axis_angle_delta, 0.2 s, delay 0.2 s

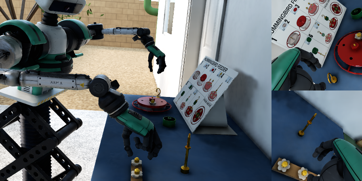R 585 -399 89, 6 3 -100, 98 17 6, 41, tips 15 19 124, 24 75 125, 6 74 125, -10 40 66, -21 39 60. L 464 384 165, 1 0 -100, -94 35 -1, 34, tips 15 -22 125, 23 -71 126, 6 -72 126, -10 -40 66, -21 -39 60. Base. Camera 729 -1071 463, -24 93 -27, 96 26 7

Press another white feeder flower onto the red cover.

right position: 0.8 -5.7 -2.1; rotation: -0.72 -0.66 -0.22 0.3; gripper: 4.0; thumb: 0.0 -0.1 0.0; index: 0.0 0.0 0.0; middle: 0.0 0.0 0.0; ring: 0.0 0.0 -0.1; little: 0.0 0.0 0.0
left position: 0.0 0.0 0.0; gripper: 3.4; thumb: 0.0 0.0 0.0; middle: 0.0 0.0 0.0; ring: 0.0 0.0 -0.1; little: 0.0 0.0 0.0
base: 0.0 0.0 0.0
